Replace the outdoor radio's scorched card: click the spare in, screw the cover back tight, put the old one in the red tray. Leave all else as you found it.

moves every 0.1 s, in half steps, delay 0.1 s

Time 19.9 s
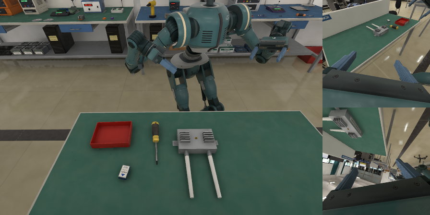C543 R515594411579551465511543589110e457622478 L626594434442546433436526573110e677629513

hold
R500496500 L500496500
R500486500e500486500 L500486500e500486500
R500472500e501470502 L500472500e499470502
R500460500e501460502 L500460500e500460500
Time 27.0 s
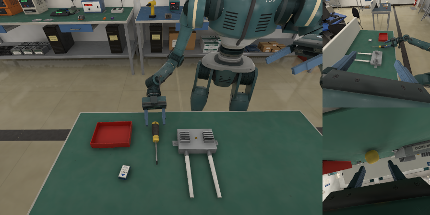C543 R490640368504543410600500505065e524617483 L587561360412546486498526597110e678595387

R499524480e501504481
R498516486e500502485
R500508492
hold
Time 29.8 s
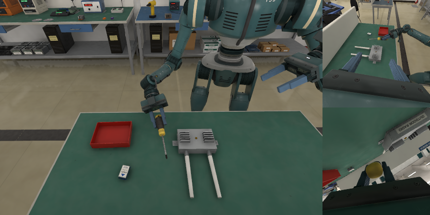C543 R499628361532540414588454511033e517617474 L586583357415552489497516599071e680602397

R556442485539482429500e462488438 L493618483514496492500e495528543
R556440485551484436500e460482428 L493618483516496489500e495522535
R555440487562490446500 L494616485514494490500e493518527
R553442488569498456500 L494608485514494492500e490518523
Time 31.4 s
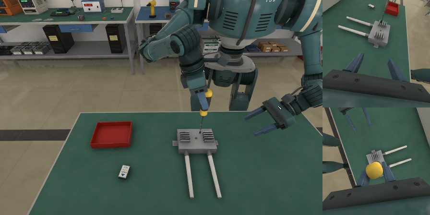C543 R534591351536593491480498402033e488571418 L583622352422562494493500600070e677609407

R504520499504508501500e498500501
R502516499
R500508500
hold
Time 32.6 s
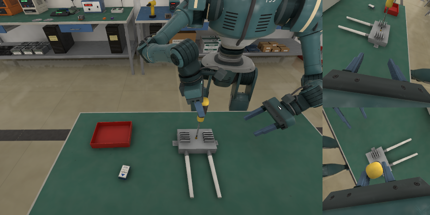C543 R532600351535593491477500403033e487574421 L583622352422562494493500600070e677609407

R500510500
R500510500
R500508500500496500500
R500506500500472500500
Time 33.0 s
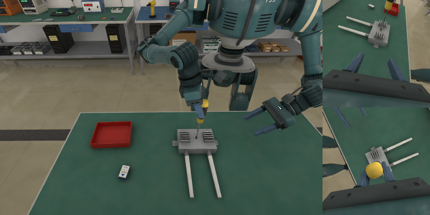C543 R532602351535593492478500402033e487575421 L583622352422562494493500600070e677609407

R500504500501442502500
R500506500501412502500
R501506502501394502500e524442450
R499506502501384502500e525420446
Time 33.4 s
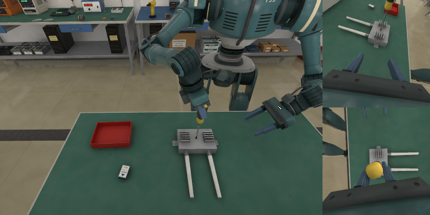C543 R532602351534593513537500407033e491567413 L583622352422562494493500600070e677609407

R497508503501382502500e531416448
R496508501501382502500e541424454
R496508501501384502500e547436458
R496508501501386502500e542446470
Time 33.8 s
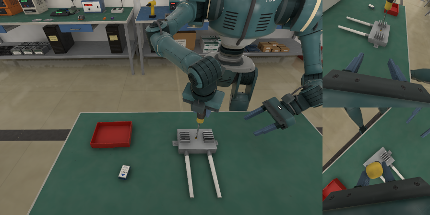C543 R532601352512593534595499469033e500550403 L583622352422562494493500600070e677609407

R494508500501384502500e537456475
R496508499501384502500e527464484
R496508499499382502500e514462492
R496508499501384502500
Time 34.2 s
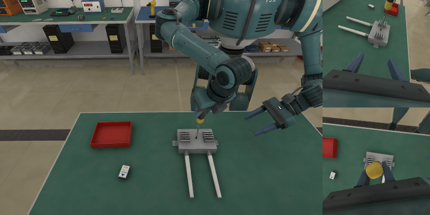C543 R532601351482593531585499553033e506541399 L583622352422562494493500600070e677609407

R496508499501384502500
R496508499501382502500
R496508499500384500500
R496508499500384500500
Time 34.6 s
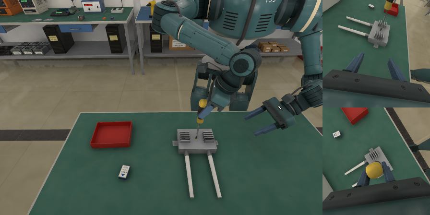C543 R532601351465594505515500599033e501537402 L583622352422562494493500600070e677609406

R498508499502382501500
R500510500502382501500
R500510500502384501500
R501510502502384501500e445492548
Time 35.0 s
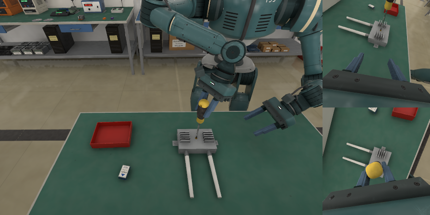C543 R532601351473593475433501575033e490534410 L583622352422562494493500600070e677609406

R501510502502388501500
R501510502502402501500
R501508502502426501500
R501502502502456501500
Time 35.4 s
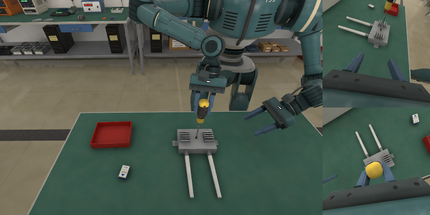C543 R532601351496593463401500513033e480534419 L583622352422562494493500600070e677609407

R499496502
R499490502
R501486502502506501500
R500490500502542501500
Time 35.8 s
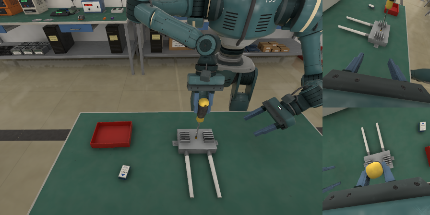C543 R532599351497593464400500508033e480533420 L583622352422562494493500600070e677609407

R499498498500580500500
R499500498498604501500
R498498499498614501500e558492447
R498498499498618501500
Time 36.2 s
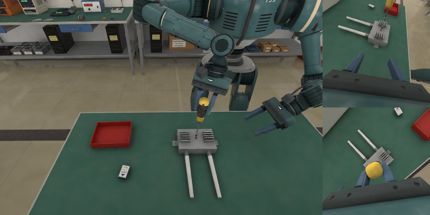C543 R532599351474593476431499572033e490532410 L583622352422562494493500600070e677609407

R498500501498618501500
R499500502498620501500
R498500501498618501500
R500500500498618501500
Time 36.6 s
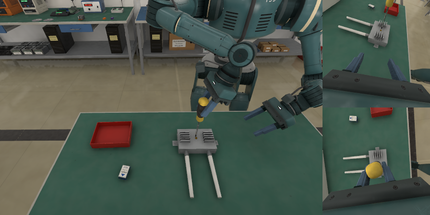C543 R531599351464593505513499599033e501535402 L583622352422562494493500600070e677609407

R501500502498618501500
R501500502498618501500
R500500500498616501500
R500500500498618501500
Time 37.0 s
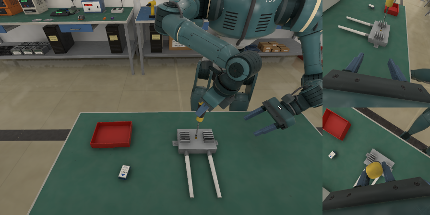C543 R531599351482593531585499552033e506539399 L583622352422562494493500600070e677609407

R501500502498616501500
R501500502498618501500
R501500502498618501500e453504527 Le500500500
R502500499500620500500
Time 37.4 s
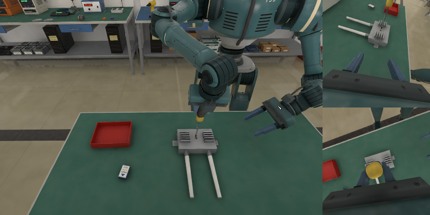C543 R532599352513593533594500466033e498542403 L583622352422562494493500600070e677609407

R502500499500616500500
R502500501500618500500
R502498501500618500500
R502498499500612500500
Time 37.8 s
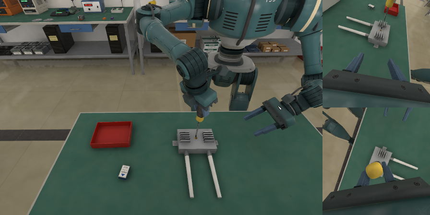C543 R532599352534593511533499406033e485542414 L583622352422562494493500600070e677609407

R500498500500596500500
R500500500502558499500
R500500500502520499500
hold
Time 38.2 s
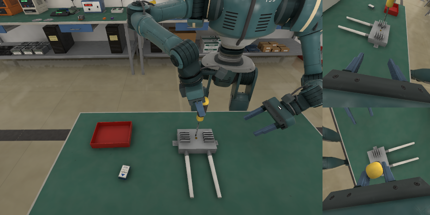C543 R532599351536593495487500401033e479541420 L583622352422562494493500600070e677609407

R500500500500500500500
hold
R503500497
R505500495
R503502495
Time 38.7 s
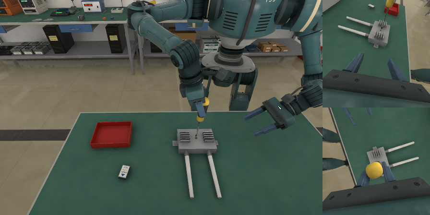C543 R533599351536593495487500401033e479541420 L583622352422562494493500600070e677609407

R501504498
R500506500
R500508500
R500510500
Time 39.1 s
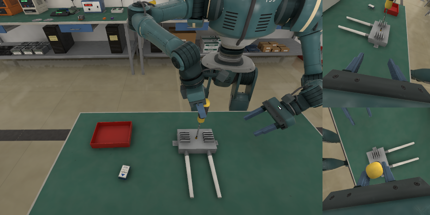C543 R533600351536593496487500401033e480542419 L583622352422562494493500600070e677609407

R500508500500494500500
R500506500500460500500
R498506501500420500500
R498506501500394500500
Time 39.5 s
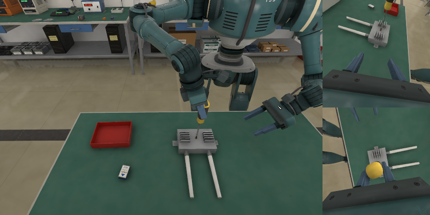C543 R533601351536593507517500401033e483543415 L583622352422562494493500600070e677609407

R499506502500384500500
R499506502498380501500
R496504501498380501500
R496504499500380500500
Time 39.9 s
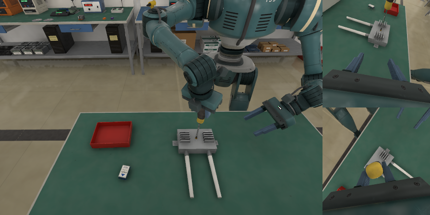C543 R533601351518593532587500451033e497544404 L583622352422562494493500600070e677609407

R496504499500382500500
R496504499498380501500
R495504497498380501500
R495504497500382500500
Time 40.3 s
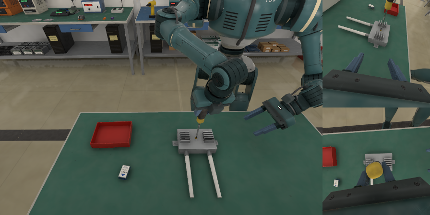C543 R532601351487593534593499536033e506542399 L583622352422562494493500600070e677609407

R495504495500380500500
R497504497500378500500
R497504497498380501500
R497506497500382500500
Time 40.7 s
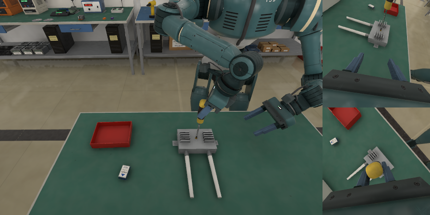C543 R532601351466593511530499595033e503538400 L583622352422562494493500600070e677609407

R496506495500380500500
R499506496500380500500
R499506496500382500500e443484542
R499506498500380500500
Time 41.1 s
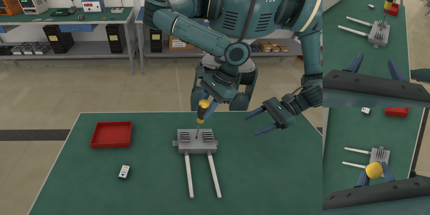C543 R532601350468593484453499588033e495535405 L583622352422562494493500600070e677609407

R501506498500382500500
R502506499500386500500
R502504499500402500500
R502498499500440500500
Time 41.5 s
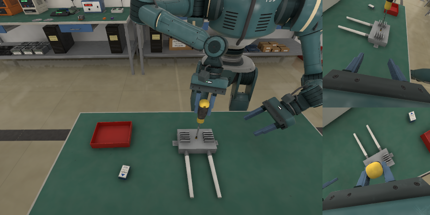C543 R532601350494593465401500516033e481534418 L583622352422562494493500600070e677609407

R500492500
R500486500500496500500
R500486500500506500500
R498492501500542500500
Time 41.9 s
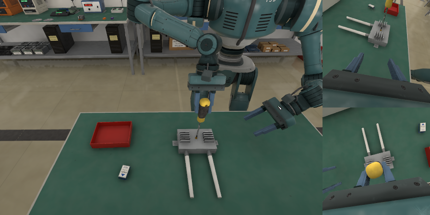C543 R532599350497593464400500508033e480534420 L583622352422562494493500600070e677609407

R498498499500582500500e539486460
R499500498501604502500
R498500501501614502500
R498498501498618501500
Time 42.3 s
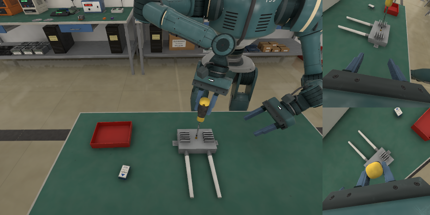C543 R532598350474593476431499572033e490532410 L583622352422562494493500600070e677609407

R498500501498618501500
R499500502498618501500
R499500502498618501500
R501500502498618501500
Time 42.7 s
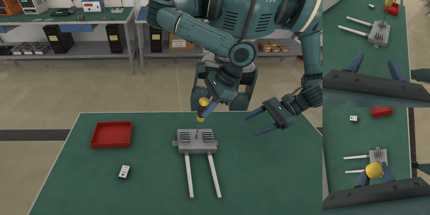C543 R532598351465593506513499599033e501535402 L583622352422562494493500600070e677609407

R501500502498618501500
R501498502496618501500
R500500500498616501500
R502500501498616501500e498508501
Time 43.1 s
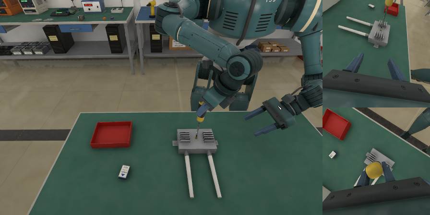C543 R532598351482593531585499552033e506539399 L583622352422562494493500600070e677609407

R502500501498618501500
R500498500498618501500
R500500500500618500500
R502502501500616500500
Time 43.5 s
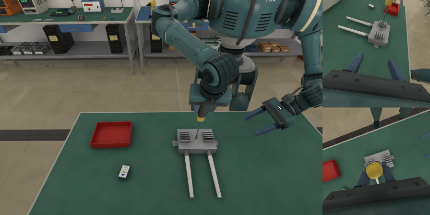C543 R532598351512593534594500466033e499541402 L583622352422562494493500600070e677609407

R502500501500618500500
R502500499500618500500
R502500499500618500500
R502500499500612500500
